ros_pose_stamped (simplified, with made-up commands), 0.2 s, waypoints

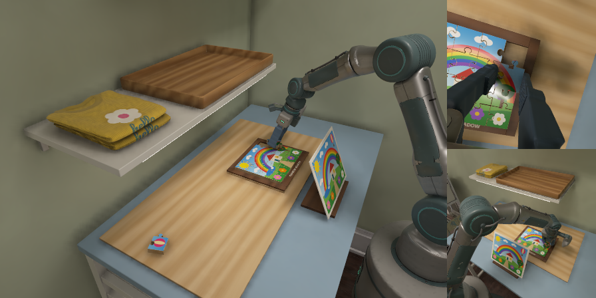R 646 -129 56, 29 6 -95, 22 -98 0, 44. Base. Camera 45 783 694, 60 -59 -54, -71 -70 -1
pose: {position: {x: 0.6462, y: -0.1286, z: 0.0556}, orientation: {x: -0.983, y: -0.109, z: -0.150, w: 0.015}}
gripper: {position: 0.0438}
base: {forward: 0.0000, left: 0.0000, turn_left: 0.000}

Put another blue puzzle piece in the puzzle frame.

pose: {position: {x: 0.6465, y: -0.1265, z: 0.0561}, orientation: {x: -0.983, y: -0.109, z: -0.150, w: 0.015}}
gripper: {position: 0.0344}
base: {forward: -0.0001, left: -0.0001, turn_left: 0.000}
